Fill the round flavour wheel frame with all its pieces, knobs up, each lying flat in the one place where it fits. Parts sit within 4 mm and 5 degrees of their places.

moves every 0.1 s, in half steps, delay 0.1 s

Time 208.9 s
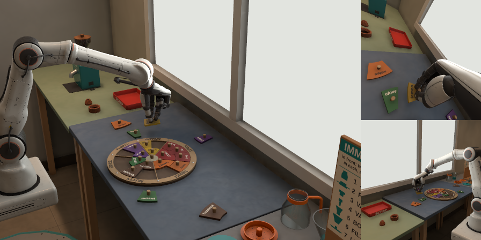C526 R463713693499600500542500591003t521553676i534577678m508578677r486560583l469558575e361618628

R503494475499538498500t500505499
R503494475499536498500
R503494475499536498500
R503496475497536499500
R503496475498536501500
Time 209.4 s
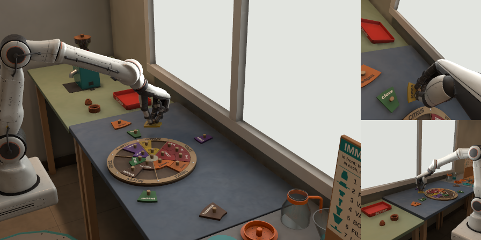C526 R465712686500600501571500570003t521553676i534577678m508578677r486560582l469558575e352615625

R503496475500536500500
R503496475497538499500
R503498475497538499500
R503498475497538499500
R505500474497536499500
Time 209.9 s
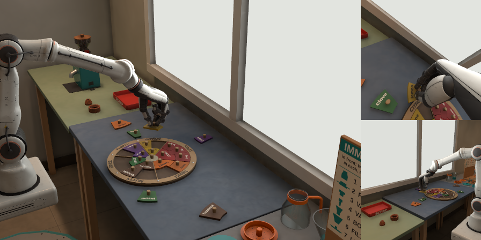C526 R466711679500600501591500541003t521553676i534577678m508578677r486560582l469558575e346614624

R505500474497536499500
R505500474498538501500
R503500475498538501500
R503502475497536499500
R505504474497536499500
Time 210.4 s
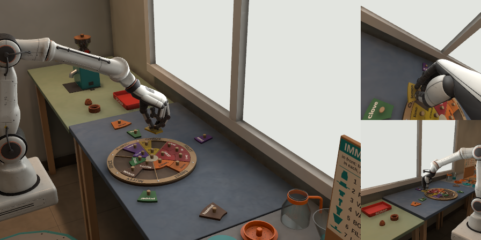C526 R467712673500600501600500507003t521553676i534577678m508578677r486560582l469558575e345614624

R505504474498538501500
R505504474496538501500
R505502473496538501500
R505502474498536501500
R503502475498538501500
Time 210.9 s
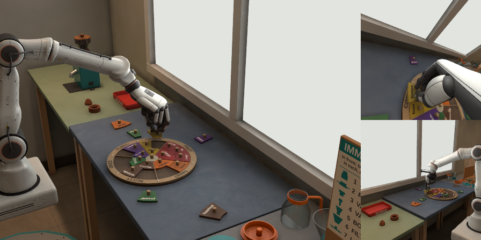C526 R469713666500600501596500471003t521553676i534577678m508578677r486560582l469558575e348615626

R503506475498538501500
R503506475498536501500
R504512477498532501500
R504518481498526501500
R501522487496518501500
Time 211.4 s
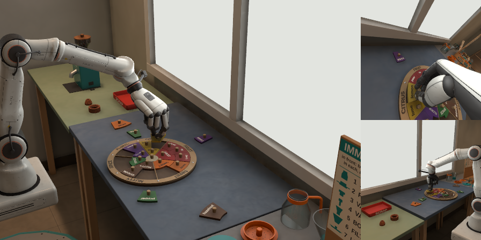C526 R470716660500600501582500443003t521553676i534577678m508578677r486560582l469558575e353616629

R499522492498510501500
hold
R499504498
R500498500498500501500
hold
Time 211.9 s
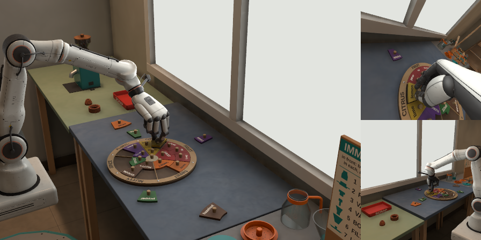C526 R470719659500600500580500439003t521553676i534577678m508578677r486560582l469558575e355616630

hold
R497502499
R498504501502498499500
R498506501
R499508498
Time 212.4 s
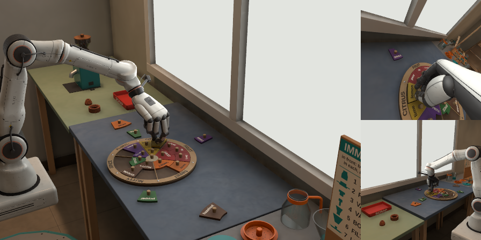C526 R470720660500600500580500440003t521553676i534577678m508578677r486560582l469558575e355616630

R499510498
R499508498
R499506498
R499504498
hold
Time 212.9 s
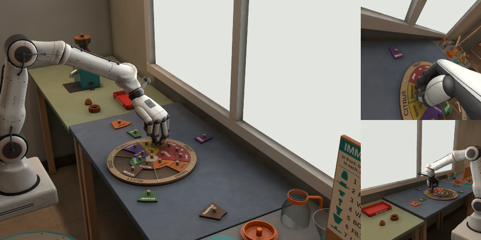C526 R470722660500600500580500440003t521553676i534577678m508578677r486560582l469558575e356617630

hold
R500500500t499504499i500498499m500499500
Rt500501500i500499500
Rt500499500i500501500m500501500
Rt500499500i500502500
Rt500498500i500503500m500502500
R499494498t500497500i500503500m500503500
R500482500500498500500t501495500i500506500m500505500r500499502l500499502
R507470502i500506500m500505500r500500504
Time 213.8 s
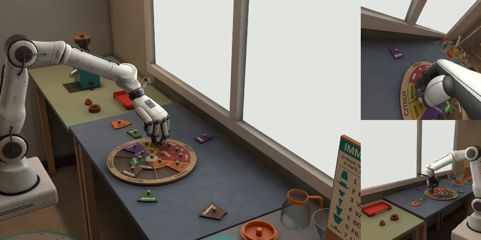C526 R470722660500600500580500440010t520549676i534580678m508581678r486560582l469558575e356617630

R525460510500496500500t501499500r500500505l500499502
R547458516500494500500r500500505l502497505
R572468526500492500500r500500504
R592480533500488500500r500500503l501498504
R602490536500486500500r500500503l500500503
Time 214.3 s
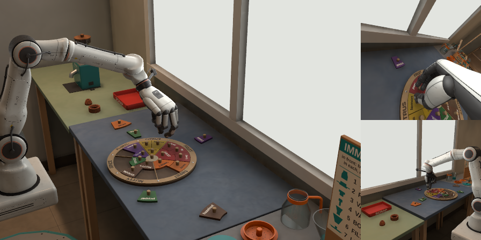C526 R483712665499600500583501445017t521547676i534586678m508586678r486559589l470555581e366620635

R602494536501488497500r500499502
R602502536501488497500r500499502l500501502
R599510535501488497500
R584516530500488496500r500499501
R568518526502490495500r500499501
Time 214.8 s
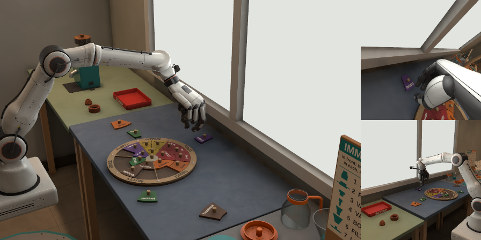C526 R510713674498600499589501455017t521548676i534586678m508586678r486558593l470555584e387634643

R542518516r500499501
R522518507500498496500
R507510502
R500502500501500497500
hold
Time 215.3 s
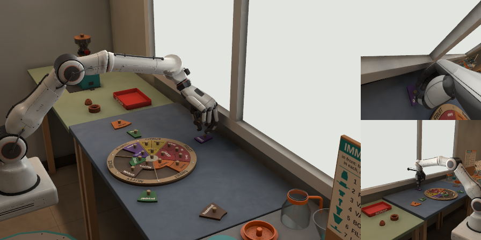C526 R519718677500600499591500458017t521548676i534586678m508586678r486557594l470555584e392639645

hold
R500508500
R500520500
R500526500
R499524498t500502500i500497500m501498500
